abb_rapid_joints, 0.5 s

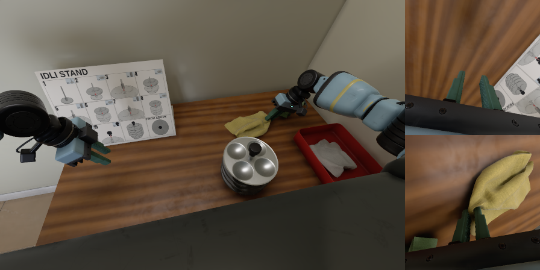R joints 85 51 -77 57 106 -71 -2, 574 -405 33, 7 42 -91, -1 91 42, 10. L joints 107 59 -94 117 91 -70 -24, 441 226 144, 5 -26 -97, 99 16 1, 29. Torso joints 455. Base. Camera 157 -14 561, 58 -12 -80, -20 -98 0
T_ROB_R: MoveAbsJ [85.4,51.0,-76.6,57.3,105.9,-70.8,-1.5], vmax, fine, tool0;
T_ROB_R: g_MoveTo 10.1;
T_ROB_L: MoveAbsJ [107.1,59.1,-94.4,116.7,90.8,-70.2,-24.2], vmax, fine, tool0;
T_ROB_L: g_MoveTo 28.8;
Set_torso [454.9];
Set_base [0.0,0.0,0.0];

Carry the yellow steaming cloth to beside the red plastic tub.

T_ROB_R: MoveAbsJ [85.5,51.1,-76.4,56.8,105.9,-71.2,-2.1], vmax, fine, tool0;
T_ROB_R: g_MoveTo 28.1;
Set_base [0.0,0.1,0.0];
